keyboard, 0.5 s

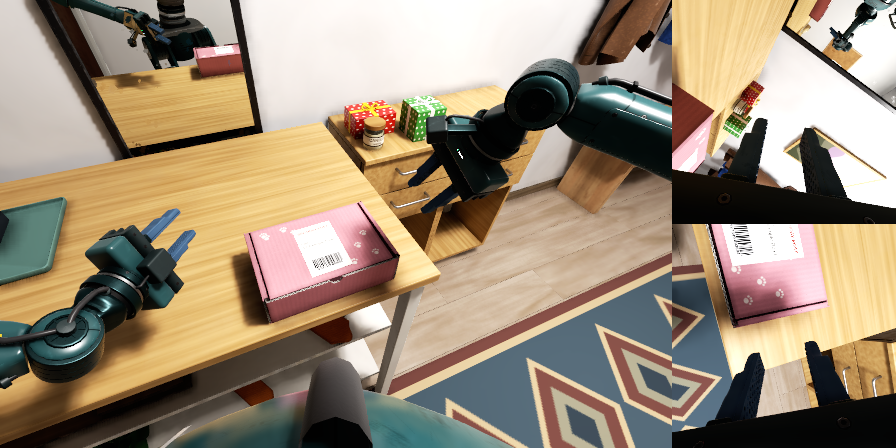R 142 326 396, -39 88 26, -35 -41 84, 40. L -249 355 349, 17 13 98, -33 -92 18, 32. Base. Head 0 45. Camera 1314, 0 71 71, 100 0 0

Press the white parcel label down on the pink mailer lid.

esc
